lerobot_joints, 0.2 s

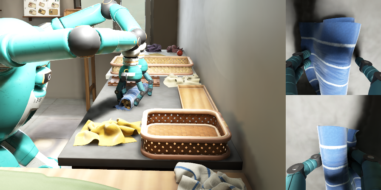R joints 123 51 -84 98 99 -84 -95, 509 -60 17, -2 0 -100, -98 20 2, 29, tips 0 -23 145, 12 23 146, -12 23 146. L joints 140 53 -110 97 -67 68 52, 525 90 18, -2 0 -100, 98 -20 -2, 98, tips 0 58 146, 12 -57 147, -12 -58 147. Torso joints 332. Base. Camera 609 -1269 391, -4 96 -27, 100 4 0
{"right_j1.pos": 122.9, "right_j2.pos": 51.1, "right_j3.pos": -83.7, "right_j4.pos": 98.3, "right_j5.pos": 99.1, "right_j6.pos": -83.7, "right_j7.pos": -95.0, "right_grip.pos": 23, "right_thumb_x.pos": 0.0, "right_thumb_y.pos": -23.1, "right_thumb_z.pos": 145.5, "right_index_x.pos": 11.5, "right_index_y.pos": 22.9, "right_index_z.pos": 146.4, "right_middle_x.pos": -11.5, "right_middle_y.pos": 23.3, "right_middle_z.pos": 146.2, "left_j1.pos": 140.4, "left_j2.pos": 52.5, "left_j3.pos": -110.2, "left_j4.pos": 96.8, "left_j5.pos": -66.5, "left_j6.pos": 67.8, "left_j7.pos": 52.2, "left_grip.pos": 78, "left_thumb_x.pos": 0.0, "left_thumb_y.pos": 57.7, "left_thumb_z.pos": 145.7, "left_index_x.pos": 11.5, "left_index_y.pos": -57.2, "left_index_z.pos": 147.1, "left_middle_x.pos": -11.5, "left_middle_y.pos": -57.8, "left_middle_z.pos": 146.7, "t1.pos": 332.1, "forward.pos": 0.0, "left.pos": 0.0, "turn_left.pos": 0.0}

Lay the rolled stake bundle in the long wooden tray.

{"right_j1.pos": 122.8, "right_j2.pos": 51.0, "right_j3.pos": -83.8, "right_j4.pos": 98.1, "right_j5.pos": 99.1, "right_j6.pos": -83.6, "right_j7.pos": -95.1, "right_grip.pos": 23, "right_thumb_x.pos": 0.0, "right_thumb_y.pos": -23.5, "right_thumb_z.pos": 145.9, "right_index_x.pos": 11.5, "right_index_y.pos": 20.9, "right_index_z.pos": 146.3, "right_middle_x.pos": -11.5, "right_middle_y.pos": 22.5, "right_middle_z.pos": 146.0, "left_j1.pos": 139.2, "left_j2.pos": 50.6, "left_j3.pos": -109.0, "left_j4.pos": 91.3, "left_j5.pos": -62.2, "left_j6.pos": 72.4, "left_j7.pos": 48.0, "left_grip.pos": 73, "left_thumb_x.pos": 0.0, "left_thumb_y.pos": 54.0, "left_thumb_z.pos": 145.7, "left_index_x.pos": 11.5, "left_index_y.pos": -55.0, "left_index_z.pos": 147.1, "left_middle_x.pos": -11.5, "left_middle_y.pos": -54.7, "left_middle_z.pos": 146.7, "t1.pos": 332.0, "forward.pos": 0.0, "left.pos": 0.1, "turn_left.pos": 0.0}
